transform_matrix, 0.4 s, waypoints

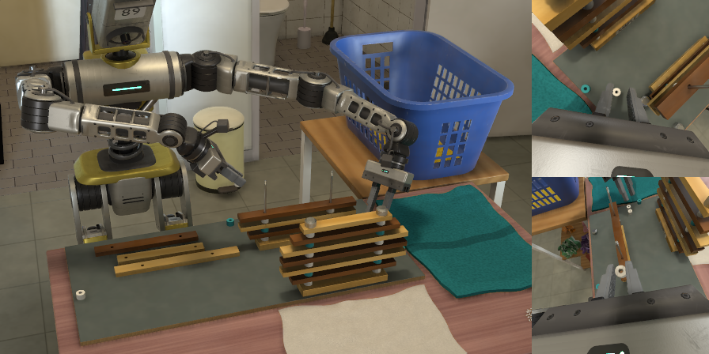R 444 202 214, 0 72 -69, 100 -1 -1, 19. L 512 530 99, 28 -40 -87, -81 -59 1, 25. Base. Camera 1993 -219 1112, -83 26 -49, 30 95 1
right matrix: 0.008 1.000 0.000 0.444 0.695 -0.006 0.719 0.202 0.719 -0.005 -0.695 0.214; gripper: 0.019
left matrix: 0.519 -0.806 0.285 0.512 -0.702 -0.592 -0.396 0.530 0.488 0.005 -0.873 0.099; gripper: 0.025
base: 0.000 0.000 0.000

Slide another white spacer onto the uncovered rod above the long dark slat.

right matrix: 0.007 1.000 0.002 0.443 0.692 -0.006 0.722 0.248 0.722 -0.004 -0.692 0.224; gripper: 0.013
left matrix: 0.539 -0.772 0.336 0.512 -0.654 -0.635 -0.410 0.530 0.531 0.001 -0.848 0.057
